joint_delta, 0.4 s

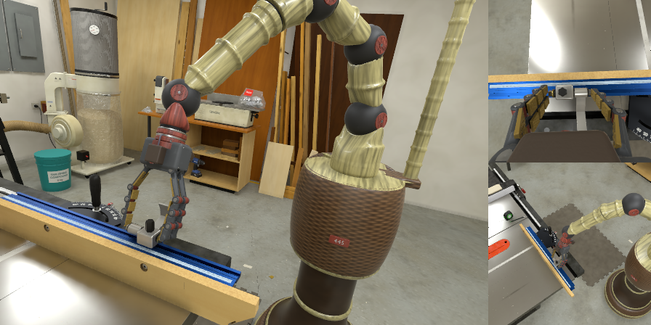R joints 40 21 38 76 32 31 -66, 615 -396 966, 41 1 -91, 1 -100 -1, 93. Torso joints 262. Camera 1010 -64 1277, -90 -31 -30, -36 93 11

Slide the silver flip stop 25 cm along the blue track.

R542559476435489532481494
